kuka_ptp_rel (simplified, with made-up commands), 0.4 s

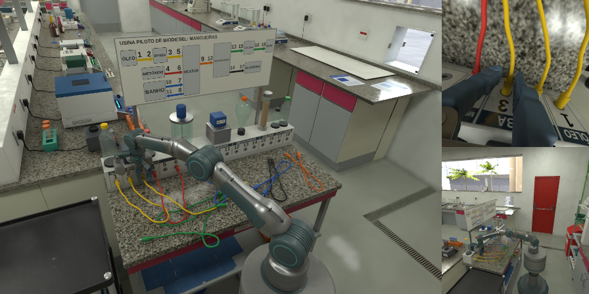R joints -36 59 43 -3 74 30, 654 445 58, 9 0 -100, -12 99 -1, 27. Torso joints 97. Base. Camera -457 469 962, 78 -30 -55, -33 -94 4

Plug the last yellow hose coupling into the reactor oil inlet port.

PTP_REL {A1 1.48, A2 -8.46, A3 11.14, A4 0.35, A5 -2.87, A6 2.10}
